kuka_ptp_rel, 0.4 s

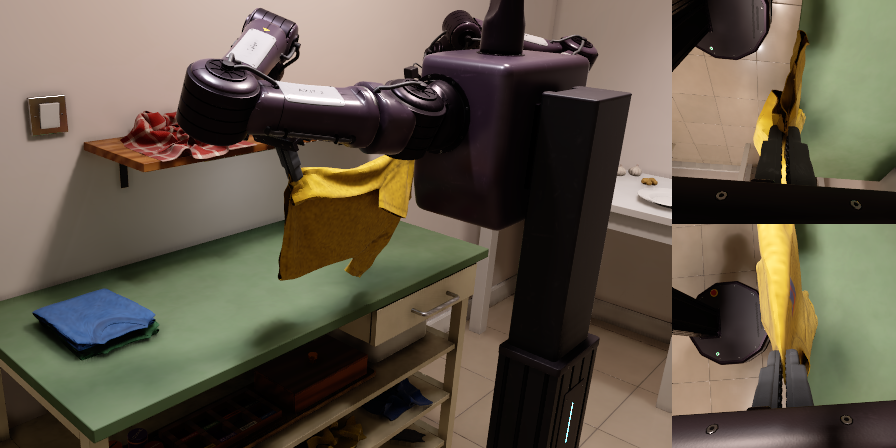R joints 122 75 -99 133 -78 32 65, 353 -188 1157, 0 40 -91, 100 0 0, 4. L joints 115 75 -91 133 -80 32 65, 352 186 1157, 0 -41 -91, 100 0 0, 4. Torso joints 807. Base. Camera -545 1049 1492, 64 -70 -33, -73 -68 4

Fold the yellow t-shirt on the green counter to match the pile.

R: PTP_REL {A1 0.00, A2 0.35, A3 0.06, A4 0.42, A5 0.01, A6 -0.09, A7 0.07}
R: GRIP(0.3)
L: PTP_REL {A1 -0.02, A2 0.34, A3 0.07, A4 0.45, A5 0.06, A6 -0.07, A7 0.11}
L: GRIP(1.2)
